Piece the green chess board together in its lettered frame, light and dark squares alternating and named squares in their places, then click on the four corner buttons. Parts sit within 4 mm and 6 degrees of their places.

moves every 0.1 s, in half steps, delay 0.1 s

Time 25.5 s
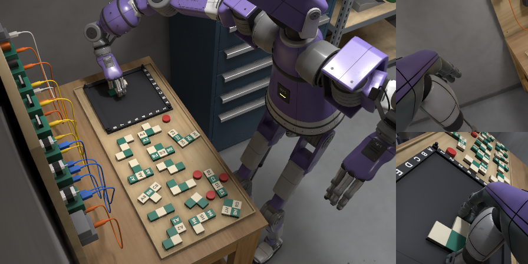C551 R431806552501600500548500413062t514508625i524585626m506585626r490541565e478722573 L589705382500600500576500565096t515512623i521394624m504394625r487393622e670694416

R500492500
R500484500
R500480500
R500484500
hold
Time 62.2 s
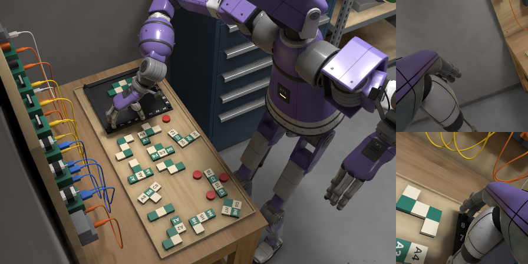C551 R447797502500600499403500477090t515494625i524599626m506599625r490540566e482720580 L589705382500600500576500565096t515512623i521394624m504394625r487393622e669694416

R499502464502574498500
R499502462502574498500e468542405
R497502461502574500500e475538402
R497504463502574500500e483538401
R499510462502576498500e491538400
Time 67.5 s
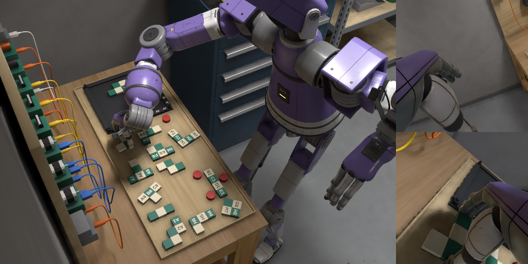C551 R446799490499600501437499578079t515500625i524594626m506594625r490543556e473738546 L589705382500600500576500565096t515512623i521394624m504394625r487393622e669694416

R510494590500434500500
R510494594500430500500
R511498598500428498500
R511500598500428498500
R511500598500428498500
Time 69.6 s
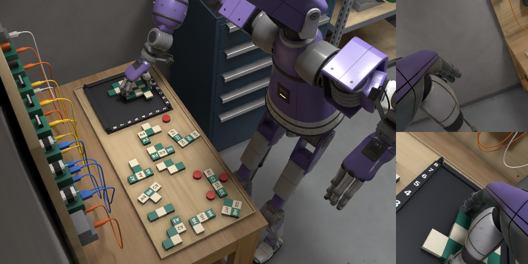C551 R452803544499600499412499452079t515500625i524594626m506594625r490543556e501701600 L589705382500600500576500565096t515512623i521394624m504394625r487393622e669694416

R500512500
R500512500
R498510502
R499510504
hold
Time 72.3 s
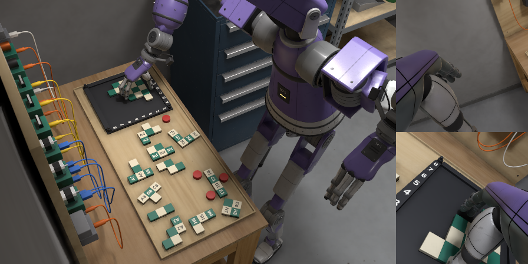C551 R452803544499600499412499452090t515494625i523600626m506599625r490540566e501701600 L589705382500600500576500565096t515512623i521394624m504394625r487393622e669694416

R500498500t500502500i500498500m500497500
R500494498500498500500t500508500i500492500m500492500
R503488492500496500500t500511500i500489500m500488500
R508482473500486500500t500510500i500490500m500489500
R515478450500476500500t500503500i500497500m500495500
R523480418500464500500t500503500i500497500m500497500
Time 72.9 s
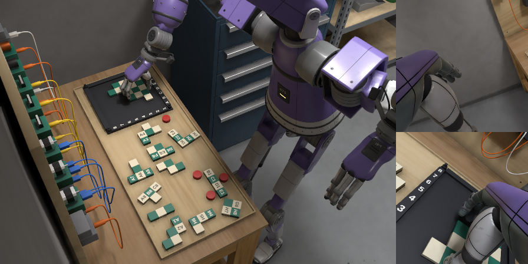C551 R453799538499600499418499443066t515506625i523588626m506586625r490540566e501699599 L589705383500600500576500565096t515512623i521394624m504394625r487393622e669694416

R528486395500454500500i501500500
R532492379500450498500t500507500i500498500m500497500r500500499
R535496374500450498500t500502500i500498500m500499500r500500501
R537500372500448500500t500503500m500498500r500501500
R535500372500448502500t500498500m500501500r500500501
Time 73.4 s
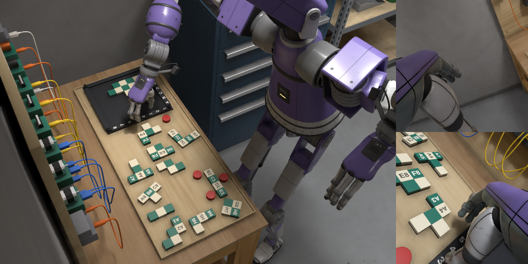C551 R462797507500600500450500413060t515510625i523585626m506584625r490540566e490712591 L589705382500600500576500565096t515512623i521394624m504394625r487393622e669694416

R536500370500448500500
R536498370500448500500
R537498370498448500500e456576407
R537498370498448502500
R535500374500448502500
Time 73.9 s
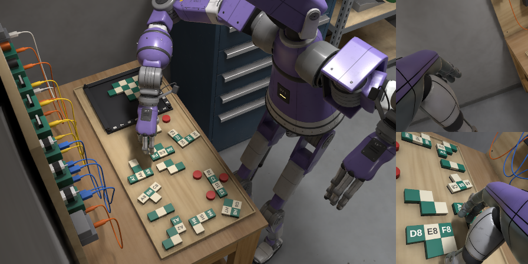C551 R471797473500600499495499400062t515508625i523585626m506585625r490540566e479734569 L589705382500600500576500565096t515512623i521394624m504394625r487393622e669695416

R536500370500448500500
R536500368500448500500
R538500368500450502500
R537500374500458502500
R538500370500464502500e514508353
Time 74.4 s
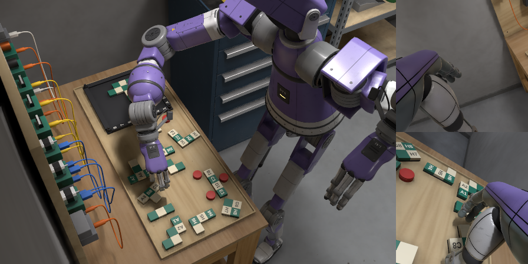C551 R481797438501600500539500408062t515508625i523585626m506585625r490540566e475744533 L589705382500600500576500565096t515512623i521394624m504394625r487393622e669695416

R535506372500478502500e525500360
R538510370498490502500e538498366
R534516383
R527514401
R519512432
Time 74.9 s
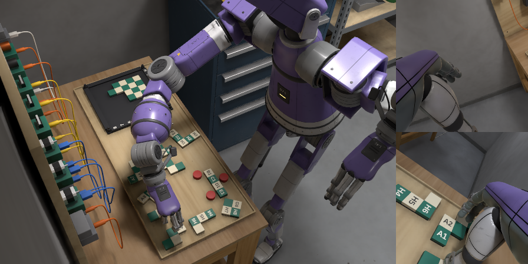C551 R489800407500600500549500413062t515508625i523585626m506585625r490540566e485744499 L589705382500600500576500565096t515512623i521394624m504394625r487393622e669694416

R512508455
R503504480
hold
hold
R498502502500500500500
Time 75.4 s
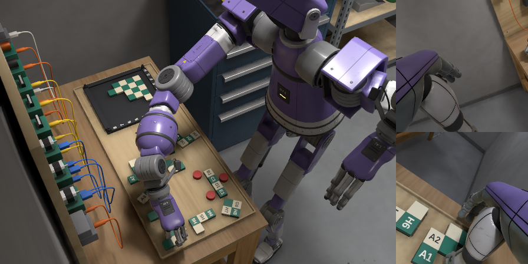C551 R491801401500600500549500413062t515508625i523585626m506585625r490540566e489743493 L589705382500600500576500565096t515512623i521394624m504394625r487393622e669694416

hold
hold
R500512500
R498524500498500500500
R500526500
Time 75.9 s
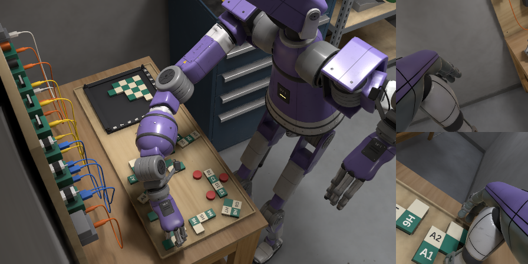C551 R491804401500600499549499413062t515508625i523585626m506585625r490540566e490744492 L589705382500600500576500565096t515512623i521394624m504394625r487393622e669694416

R500522500
R499514504
R497508506
R495502507
R495502507
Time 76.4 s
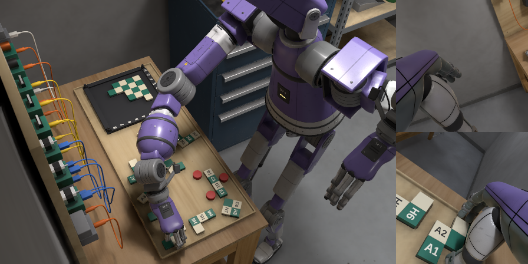C551 R490807402500600499549499413062t515508625i523585626m506585625r490540566e490746493 L589705382500600500576500565096t515512623i521394624m504394625r487393622e669694416

R495506505
R497512504
hold
hold
hold
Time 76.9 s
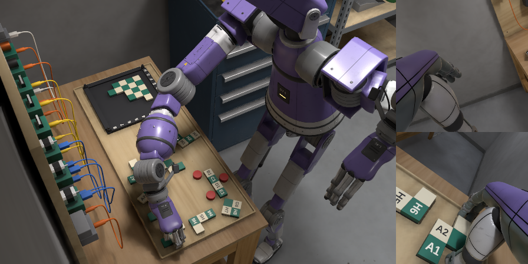C551 R490809403500600499549499413062t515508625i523585626m506585625r490540566e490747494 L589705382500600500576500565096t515512623i521394624m504394625r487393622e669694416

Rt500504500i500496500m500495500
Rt500509500i500491500
Ri500495500m500495500
Rt500499500i500495500m500495500
Rt500501500i500498500m500498500
Rt501508499i500496499m500497499r500500498
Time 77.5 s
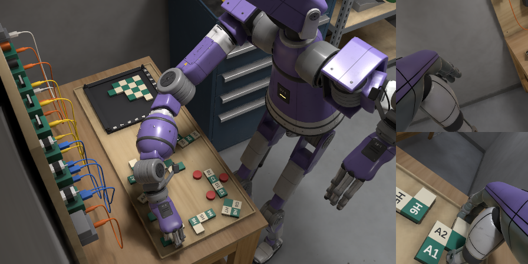C551 R490809403500600499549499413053t515511625i524579626m506579626r490540566e490747494 L589705382500600500576500565096t515512623i521394624m504394625r487393622e669694416

Rt501516498i500495499m500496499r500500497
Rt501516498i500494499m500495499
Rt501516498i499491499m500492499r500500497
Rt501515498r500500497
hold
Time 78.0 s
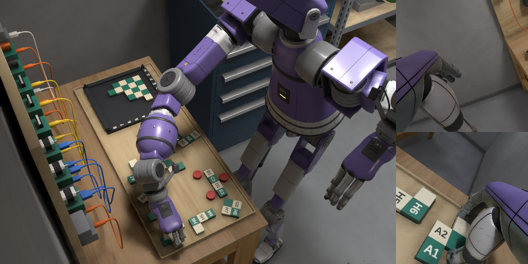C551 R490809403500600499549499413051t515514624i524579625m507579625r490540562e490747494 L589705382500600500576500565096t515512623i521394624m504394625r487393622e669694416

Rr500500497
hold
R500498500r500501497
R500492500
R500482500
R500470500r500501498
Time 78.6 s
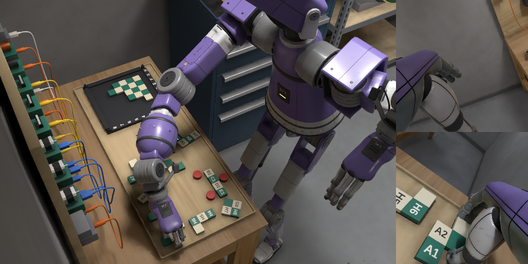C551 R490807403500600499549499413051t515514624i524579625m507579626r490541558e489746494 L589705382500600500576500565096t515512623i521394624m504394625r487393622e669694416

R500466500
R500470500
R500480500
hold
hold
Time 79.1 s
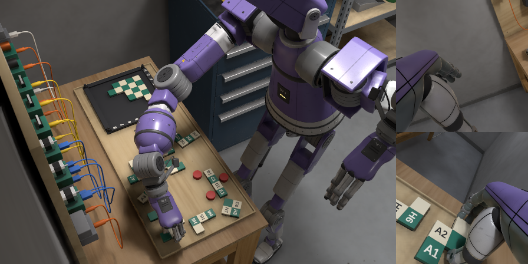C551 R490801403500600499549499413051t515514624i524579625m507579626r490542556e487744495 L589705382500600500576500565096t515512623i521394624m504394625r487393622e669694416

hold
R498496512500504500500
R494492529500510500500e473498539
R486490557500520500500
R481488582500528500500
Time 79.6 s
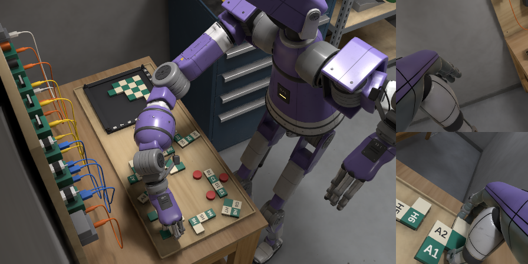C551 R489800406500600499546499411051t515514624i524579625m507579626r490542556e485744499 L589705382500600500576500565096t515512623i521394624m504394625r487393622e669694416

R478490604500534498500
R475492616500538498500
R473494624500542500500
R473498624500542500500
R474500622500542498500
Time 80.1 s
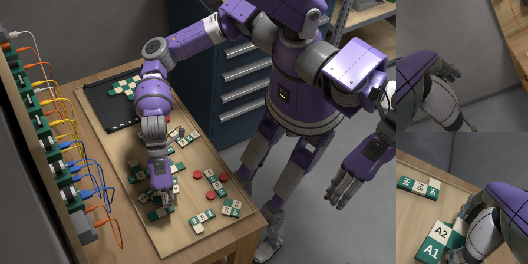C551 R483797433499600499515499401051t515514624i524579625m507579626r490542556e475745531 L589705382500600500576500565096t515512623i521394624m504394625r487393622e669694416

R474500622500542498500
R474500620500540498500
R474500622502542500500
R474500622502542500500
R473502624500542500500
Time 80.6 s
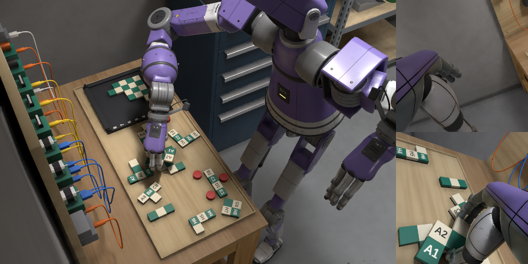C551 R476797468498600499473498404051t515514624i524579625m507579626r490542556e480737570 L589705383500600500576500565096t515512623i521394624m504394625r487393622e669694416

R474502622500542498500
R474500622500542498500
R471500623502542500500
R471500623502542500500
R474502620500542500500
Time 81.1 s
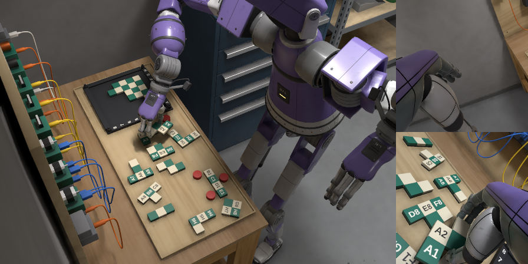C551 R469797498498600499442498419051t515514624i524579625m507579626r490542556e488719588 L589705382500600500576500565096t515512623i521394624m504394625r487393622e669694416

R474504620500542500500e534418531
R475510612500540498500
R477514594500532500500
R485522569502524500500
R490518541502516500500
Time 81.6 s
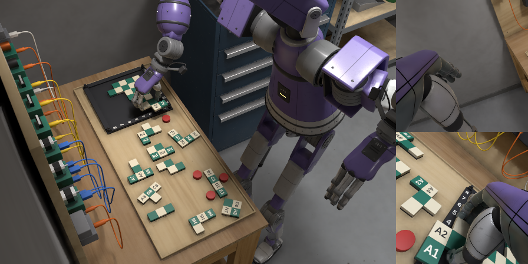C551 R463799528498600500418498443051t515514624i524579625m507579626r490542556e496700596 L589705383500600500576500565096t515512623i521394624m504394625r487393622e670694416

R495516520
R499510506
R500506500
hold
hold
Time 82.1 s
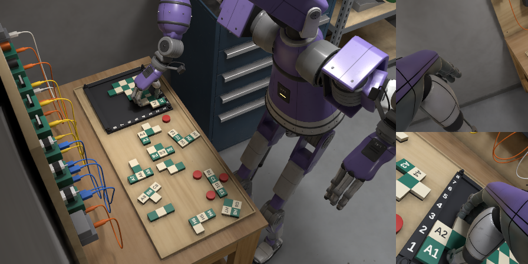C551 R462802533498600500414498449051t515514624i524579625m507579626r490542556e496700596 L589705382500600500576500565096t515512623i521394624m504394625r487393622e670694416

hold
R500502500
R500506498
R500508498
R500508500
R500506502
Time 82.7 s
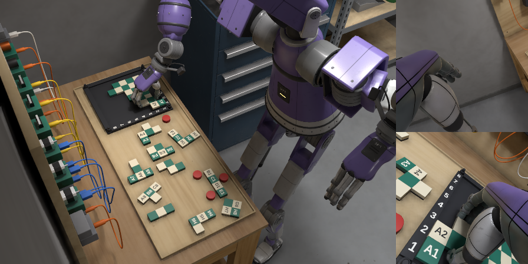C551 R462804533498600501414498449051t515514624i524579625m507579626r490542556e496702596 L589705382500600500576500565096t515512623i521394624m504394625r487393622e670694416

R499504504
R499506504
R500508502
R500510500
R502510498
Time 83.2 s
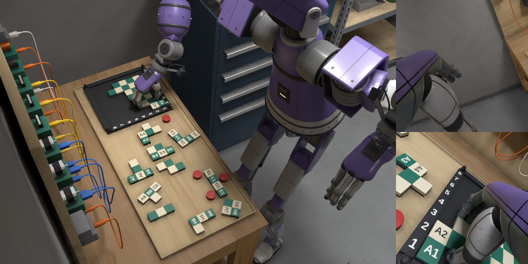C551 R461806534498600501414498449051t515514624i524579625m507579626r490542556e495703595 L589705382500600500576500565096t515512623i521394624m504394625r487393622e670694416

R502506498
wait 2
R500502500t500508500i500496500m500496499r500501500
Rt501500500i500499500m500499500r500501500
Rt500499500i500501500m500501500r500499500
Rt500499500i500502500m500502500r500499500
Rt500498500i500502500m500503500
Rt500497500i500503500m500503500
Rt500495500i500504500m500504500r500499504
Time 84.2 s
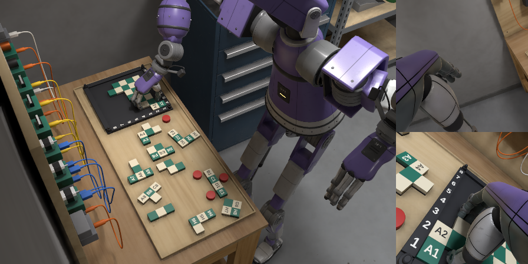C551 R462807533498600501414499449056t515511625i524582626m507582626r490542556e495703595 L589705382500600500576500565096t515512623i521394624m504394625r487393622e670694416

Rt500495500r500499505
Rt500495500r500499505
Rr500499506
hold
Rr500500504
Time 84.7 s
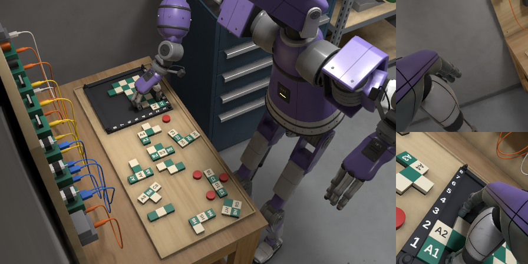C551 R462807533498600501414499449063t515507625i524585626m507585626r490540564e495703595 L589705382500600500576500565096t515512623i521394624m504394625r487393622e670694416

R500498500
R500494500
R500486500t500501500
R500480500t500502500
R500482500
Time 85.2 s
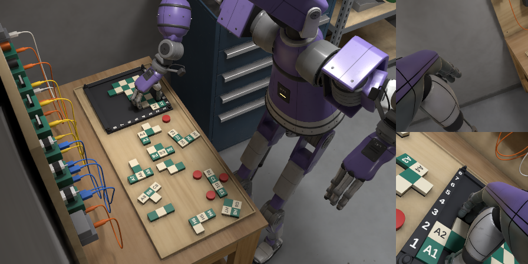C551 R462805533498600501414498449064t515506625i524585626m507585626r490540566e495702595 L589705382500600500576500565096t515512623i521394624m504394625r487393622e670694416

hold
hold
hold
R500494498t500505500i500495500m500494500
R501488492t500511500i500489500m500489500
R507480475t500511500i500489500m500488500
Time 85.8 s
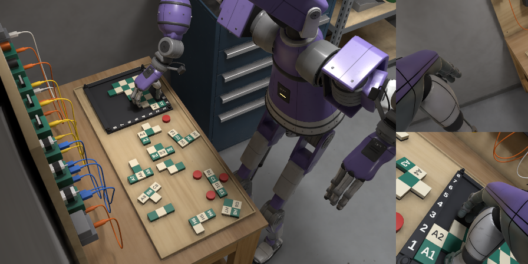C551 R462802533498600501414498449058t515510625i524583626m507582626r490540566e496700596 L589705383500600500576500565096t515512623i521394624m504394625r487393622e670694416

R517478452t500510500i500495500m500494500
R529480421t500503500i500495500m500496500
R539484400500502500500t500503500
R549490389i500498499m500498499
R555496386500500498500t500507499i500496499m500496499r500500499
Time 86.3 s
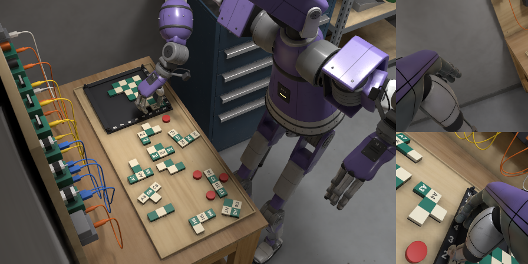C551 R469797515498600501413498450036t515521625i524572626m507572626r490540566e490714591 L589705382500600500576500565096t515512623i521394624m504394625r487393622e670694416

R561500387500500498500t500501500i500499500m500499500r499500500
R565500392i500500501r500500501e467622411
R571500394m500502500r500500501e474616396
R576500399i500501500e485610383
R581500404498502500500e502600377
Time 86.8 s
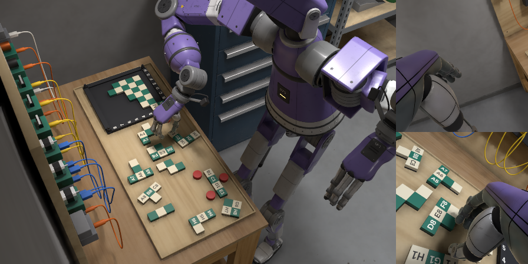C551 R484797488499600501413499450033t515523625i524571626m507571625r490540566e483739573 L588706383500600500576500565096t515512623i521394624m504394625r487393622e669694416

R587504407e515594371
R591508411e530582369
R594512414500500498500e541572372
R587512425e547554389
R581514438e549542406
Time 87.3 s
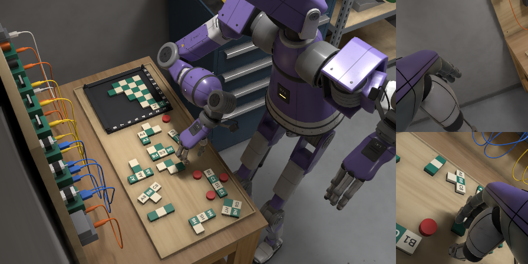C551 R506799464499600500413500451034t515522625i524571625m507572625r490540566e488763539 L589705382500600500576500565096t515512623i521394624m504394625r487393622e669694416

R558512459
R538508475
R516504488
hold
hold
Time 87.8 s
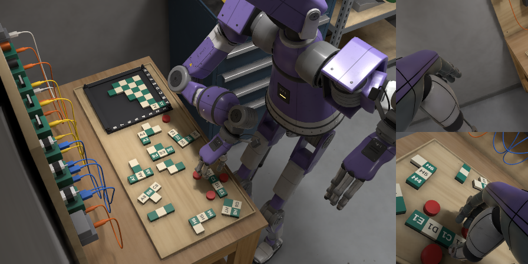C551 R520801453500600500413500451034t515522625i524571625m507572625r490540566e496770524 L589705382500600500576500565096t515512623i521394624m504394625r487393622e669694416

R500500500
R500502500
R500512500500500502500
R500522502497500504500
R500526502497500504500
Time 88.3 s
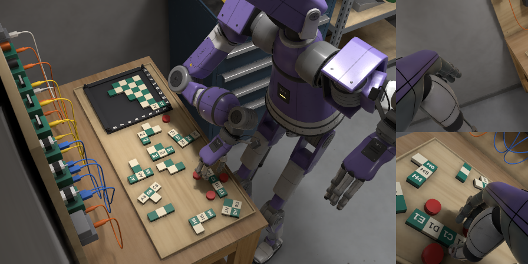C551 R520804454499600499413498451034t515522625i524571625m507572625r490540566e497770525 L589705382500600500576500565096t515512623i521394624m504394625r487393622e669694416

R500526502
R500520500
R500514500
R500508498
hold
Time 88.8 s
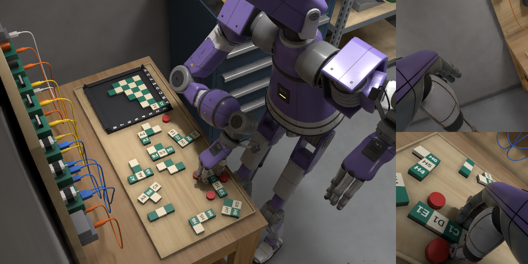C551 R520808454498600499413498451034t515522625i524571625m507572625r490540566e498771526 L589705382500600500576500565096t515512623i521394624m504394625r487393622e669694416

hold
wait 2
Rt500506500i500495500m500495500
Rm500490500
Rt500506500i500495500m500496500
Rt500502500i500495500m500499500
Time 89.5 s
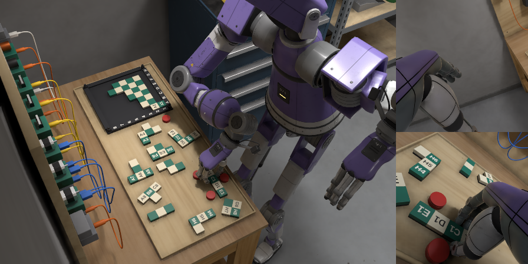C551 R520808454498600499413498451025t515526625i524567625m507566625r490540566e498771526 L589705382500600500576500565096t515512623i521394624m504394625r487393622e669694416

Rt500503499i500499500m500499500
Rt500508498i499497499m499495499r500500498
Rt501514496i499495498m499492497r500500497
Rt501515496i499493498
Rt501515496m500492497r500500497
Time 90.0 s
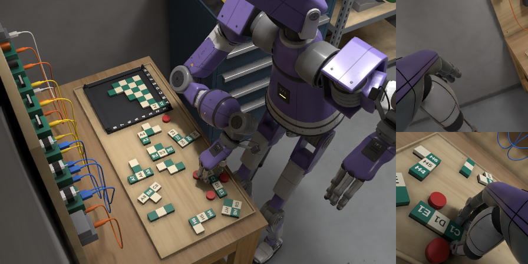C551 R520808454498600499413498451023t515528624i524566625m506565625r490540564e498771526 L589705382500600500576500565096t515512623i521394624m504394625r487393622e669694416

Rr500500497
hold
Rr500500497
hold
R500496500r500501497
R500490500
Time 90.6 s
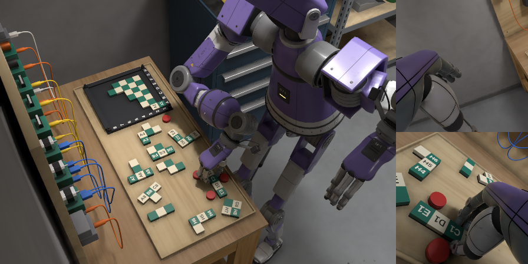C551 R520808454498600499413498451023t515528624i524566625m506565625r490540559e498771526 L589705382500600500576500565096t515512623i521394624m504394625r487393622e669694416

R500482500e493494491
R500472500r500501498e491492489
R500468500e493492489
R500470500
R500480502
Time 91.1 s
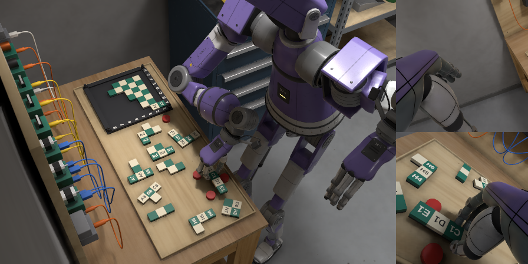C551 R520801454498600499413497451023t515528624i524566625m506565625r490542556e496769524 L589705382500600500576500565096t515512623i521394624m504394625r487393622e669694416

hold
R500498500
hold
hold
R497496506500490500500
R492494515500478500500
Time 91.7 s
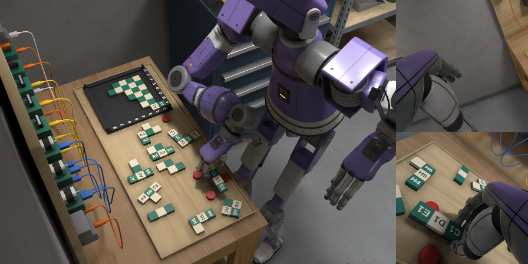C551 R520800454498600499413498451023t515528624i524566625m506565625r490542556e496769525 L589705382500600500576500565096t515512623i521394624m504394625r487393622e669694416

R484490528500458500500
R476488541500442500500
R469488552500430498500e430416618
R466492558500424498500e436396631
R466494560498422498500e456386631
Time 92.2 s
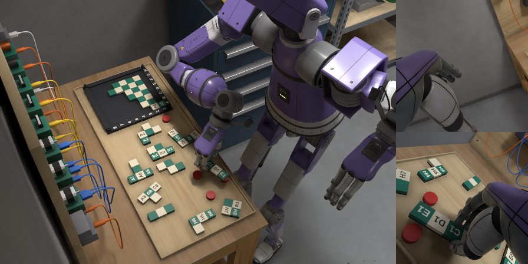C551 R514798463498600499445498416023t515528624i524566625m506565625r490542556e481752549 L589705382500600500576500565096t515512623i521394624m504394625r487393622e669694416

R466498562500422498500e475386624
R466500562500424498500e491392602
R466500560500426498500
R467498552498434498500
R470498544498442498500
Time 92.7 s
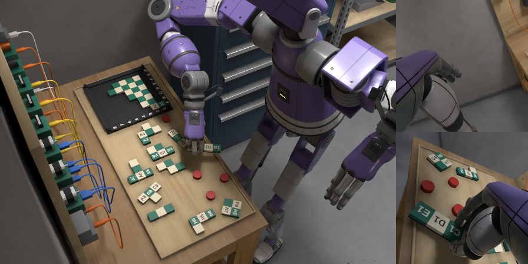C551 R506798479500600499512499401023t515528624i524566625m506565625r490542556e479727573 L589705383500600500576500565096t515512623i521394624m504394625r487393622e669694416

R472500541500446498500
R470500542500444498500
R472500543500442498500
R472500547502438498500
R469500552502430500500
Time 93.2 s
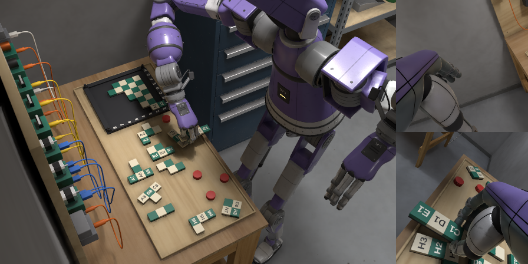C551 R499797491502600498559498420023t515528624i524566625m506565625r490542556e480720577 L589705382500600500576500565096t515512623i521394624m504394625r487393622e669694416

R466500556500426500500e491494489
R466500560500424498500
R464500560502422498500
R464500560504422501500
R464500560504420501500
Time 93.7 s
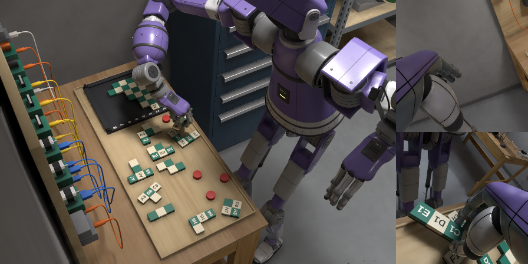C551 R490797506503600499597497474023t515528624i524566625m506565625r490542556e477720573 L589705383500600500576500565096t515512623i521394624m504394625r487393622e669695416

R466500560504422501500
R466502560502426502500
R464502562502432502500e495492491
R464500562504444503500
R464500562504462503500
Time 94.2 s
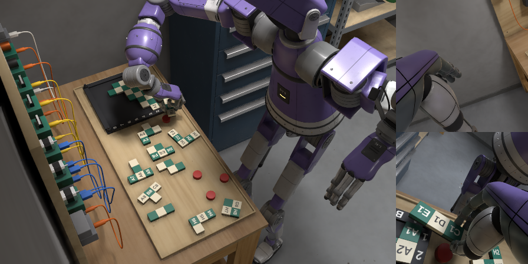C551 R481797522502600500592498539023t515528624i524566625m506565625r490542556e476719572 L589705383500600500576500565096t515512623i521394624m504394625r487393622e669694416

R464502562504480501500
R464502560
R466504558
R471510553
R476516541
